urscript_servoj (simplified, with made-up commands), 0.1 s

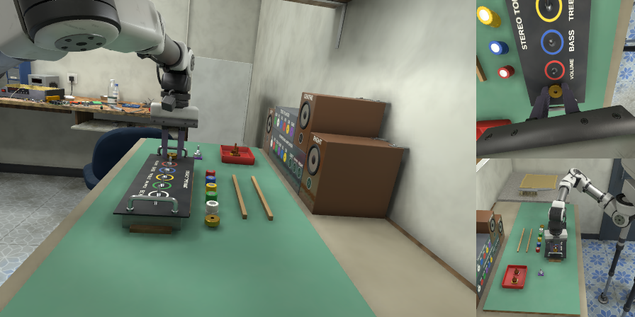R joints 48 112 -87 120 -69 82 162, 635 104 64, -1 -1 -100, -100 1 1, 24. Torso joints 570. Base. Camera 579 -616 272, 29 92 -27, 95 -27 12
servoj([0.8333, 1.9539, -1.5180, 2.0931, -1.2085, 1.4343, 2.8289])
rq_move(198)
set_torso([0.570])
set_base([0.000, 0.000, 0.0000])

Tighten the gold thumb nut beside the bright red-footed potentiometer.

servoj([0.8353, 1.9534, -1.5165, 2.0964, -1.2088, 1.4349, 2.8237])
rq_move(164)
